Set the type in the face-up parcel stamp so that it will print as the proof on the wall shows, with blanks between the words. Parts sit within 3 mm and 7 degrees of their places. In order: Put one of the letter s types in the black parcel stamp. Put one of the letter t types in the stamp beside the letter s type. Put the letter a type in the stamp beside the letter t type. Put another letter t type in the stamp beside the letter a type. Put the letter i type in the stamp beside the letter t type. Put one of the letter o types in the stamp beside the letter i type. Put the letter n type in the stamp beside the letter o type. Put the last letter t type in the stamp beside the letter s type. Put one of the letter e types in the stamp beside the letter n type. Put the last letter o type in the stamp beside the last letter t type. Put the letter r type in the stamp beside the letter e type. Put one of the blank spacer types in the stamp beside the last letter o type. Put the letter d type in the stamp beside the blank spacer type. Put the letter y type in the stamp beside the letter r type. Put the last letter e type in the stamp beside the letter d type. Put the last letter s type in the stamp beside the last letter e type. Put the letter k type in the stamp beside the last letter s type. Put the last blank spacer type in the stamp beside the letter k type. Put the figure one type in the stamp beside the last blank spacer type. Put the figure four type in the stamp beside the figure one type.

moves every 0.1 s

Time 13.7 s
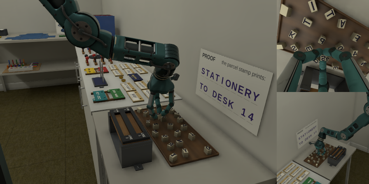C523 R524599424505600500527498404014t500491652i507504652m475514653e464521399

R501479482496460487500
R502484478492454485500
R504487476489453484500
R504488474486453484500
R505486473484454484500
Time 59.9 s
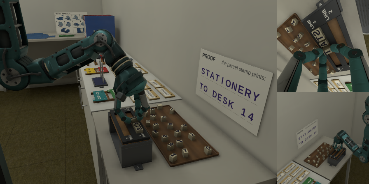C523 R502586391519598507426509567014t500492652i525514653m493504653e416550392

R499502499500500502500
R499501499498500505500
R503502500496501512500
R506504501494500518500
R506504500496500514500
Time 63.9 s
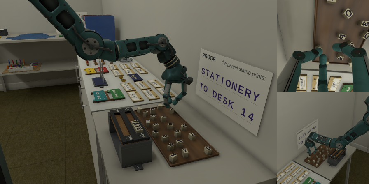C523 R538598444498600498400498505021t500490652i530517653m491505653e462534415

R511511524502491497500
R505509511
R502506503501499499500
hold
hold
hold
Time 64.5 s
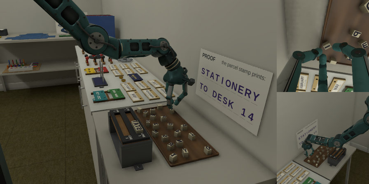C523 R541601448500600500400500499021t500490652i530517653m491505653e466531418

R501506499
R501512499
R501515499
R500513500
R500507500
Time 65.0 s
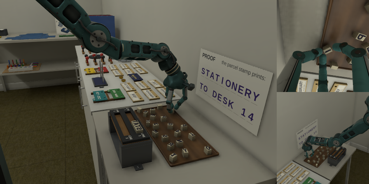C523 R541607448500600500400500499021t500490652i530517653m491505653e468529419

hold
R500500500
hold
Rt500502500i495497500m502499500
hold
Ri495497500
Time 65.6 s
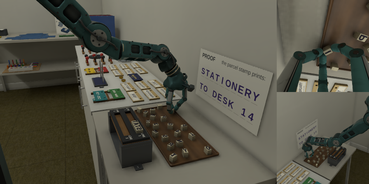C523 R541607448500600500400500499016t500491653i527515653m492505653e468529419

Ri495497499
Rt500501500i494497499m502499500
Rt500502500i494496499m503498499
Rt500503499i493496498m504498498
hold
Rm504498497
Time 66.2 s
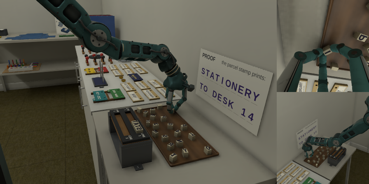C523 R541607448500600500400500499014t500491653i525514654m492504653e468529419

Rt500502498
hold
hold
hold
R500496500
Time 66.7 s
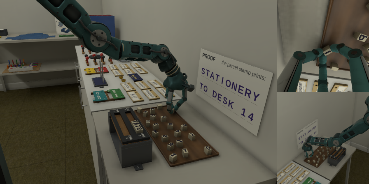C523 R541607448500600500400500499014t500491652i525514654m492504652e468529419

R499491499
R498484496500502500500
R495478491501504500500
R489474481501508500500
R482473470501513500500
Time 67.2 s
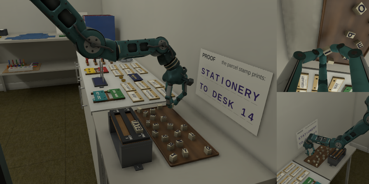C523 R539598444501600501400501505014t500491652i525514654m492504652e462534415

R475473460502517499500
R471474454502518499500
R468475451502519498500
R467476450503519497500
R465478450503518497500
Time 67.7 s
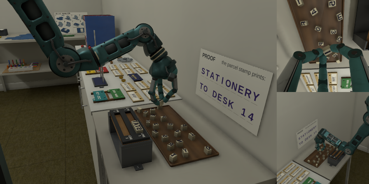C523 R524585422506600505407503536014t500491652i525514654m493504652e445545403

R463479451502518496500
R462484452502519495500
R462491453502519495500
R466502460502517495500
R473511470502513496500
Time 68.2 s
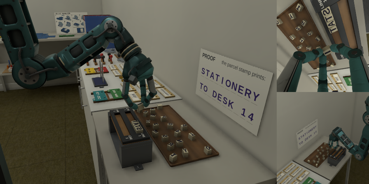C523 R505578398517598507423508564014t500491652i525514654m493504652e423550393

R485515483501508497500
R494514493
R499509499
R500504500
hold
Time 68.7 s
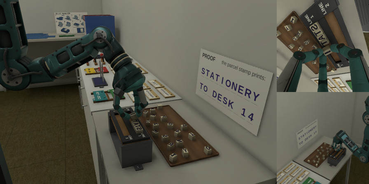C523 R501584393520598507428510569014t500491652i525514654m493504652e416550392

hold
R500502500500501501500
R500505500500501502500
R500505500500500502500
R499503500
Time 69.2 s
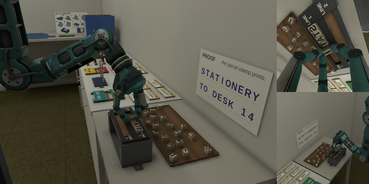C523 R501585393518598506429508569014t500491652i525514654m493504652e416550392

R499502500500500502500
R499501500499500505500
R503502500496500512500
R506504500494500517500
R506504499496500514500
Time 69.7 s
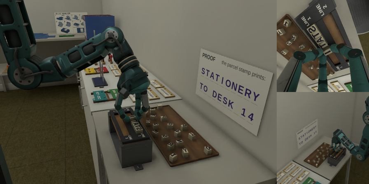C523 R501586393506600503428503569014t500491652i525514653m492504652e426550394

R504503498
R501503497
R500502497
R500501497
hold
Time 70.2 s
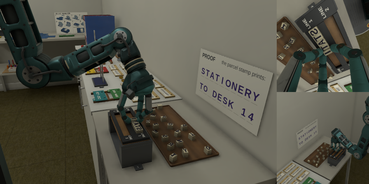C523 R502588392498600501428498569014t500492652i525514653m492504652e429550394

R500501499499500500500
hold
hold
Rt500497501i504502500m498501501
Rt500496502m497502501
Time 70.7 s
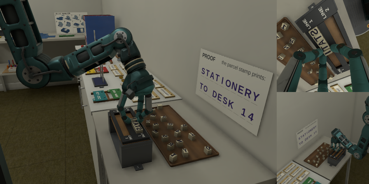C523 R502588392498600500428498569015t500491652i525515653m492505652e429550394

Rt500495502i503502499m496502501
R500500500t500496501i504502499m498501500
Ri502501500m500500499
Rt500499500m502499500
Rt500502500
Rt500504499m501499500
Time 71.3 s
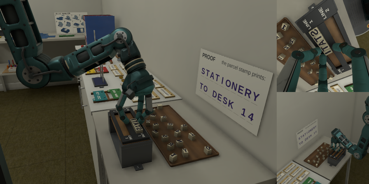C523 R502588392498600500428498569022t500487653i530517653m490506653e429550394

Rt500506499
Rt500505499
Rt500503499
Rt500500499
Rt500497500
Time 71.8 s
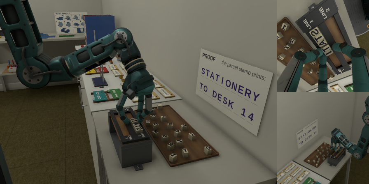C523 R503588392498600500428498569018t500492652i530517653m491505653e429550394

Rt500496500
R500497500t500494500
R501488501t500498500
R506480503500502501500t500501500
R516478508499506503500
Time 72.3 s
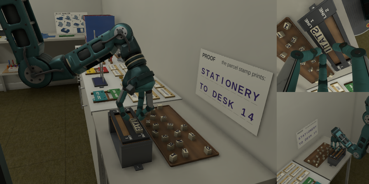C523 R503584392497600500428498570022t500488652i530517653m491505653e431549395

R528483515499510504500t500502501
R539497523499514503500t500501500
R544513527499517501500t500501500i500500499
R542527527499518500500
R537534525499516498500
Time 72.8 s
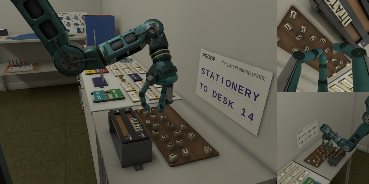C523 R522585403493600500448497586020t500490652i530517652m491505653e454541402

R533533525499515496500
R530527523500514495500
R523522518500511495500
R515519512500508496500
R507515507
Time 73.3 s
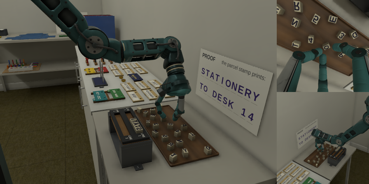C523 R535599414499600499468500595020t500490652i530517652m491505653e468531410

R503510503
hold
hold
hold
R500506499500501500500
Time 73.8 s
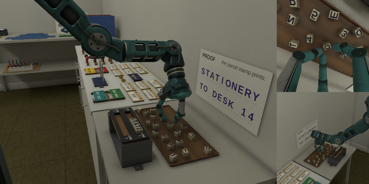C523 R536602414500600500469500595020t500490652i530517652m491505653e470530410

R500512499
R500514499
R500512499501500500500
R500508500
R500503500
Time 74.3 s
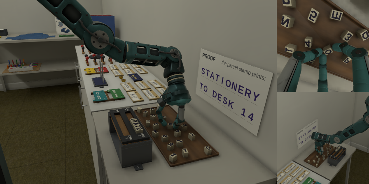C523 R536607414500600500470500595020t500490652i530517652m491505653e472528411

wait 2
Rt500502500i497498501m502499500
hold
Ri496498501
Ri495497500
Ri495497499
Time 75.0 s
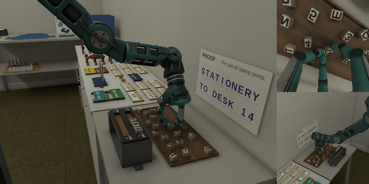C523 R536607414500600500470500595016t500491653i526515653m492505653e472528411

Ri494496499
Ri493496498
Rt500502499m502499498
Ri493496498m503498498
Rt500503499
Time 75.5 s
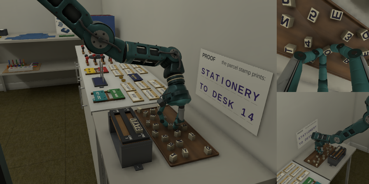C523 R536607414500600500470500595014t500491653i525514654m492505652e472528411

Rm504498498
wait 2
R500496500
R499492500
R497485498500498500500
R494480496499497500500
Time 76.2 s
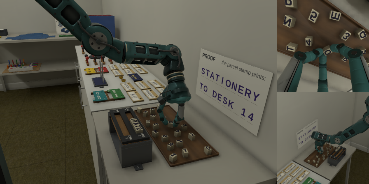C523 R536604414500600500469500595014t500492653i525514654m492504652e470530410

R487476493499494499500
R479474489499491499500
R472473486499489499500
R470471484499488498500
R467468483499487496500
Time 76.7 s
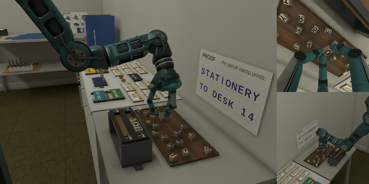C523 R525590408503600499454502589014t500492653i525514654m492504652e453542404

R465467482499487494500
R460472481500485493500
R456480481501484492500
R459495483501485492500
R467508487501488494500
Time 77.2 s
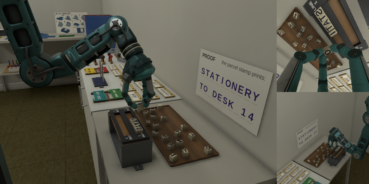C523 R505579399516599502434509574014t500492653i525514654m492504652e426550395

R480515492501493496500
R491514497501497498500
R498509500
hold
R500501500
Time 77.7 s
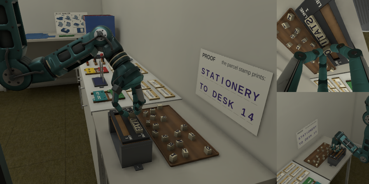C523 R500584397519598504429511570014t500492653i525514654m492504652e416550392

hold
R500501500
R500503500
R501506500499500500500
R500506499
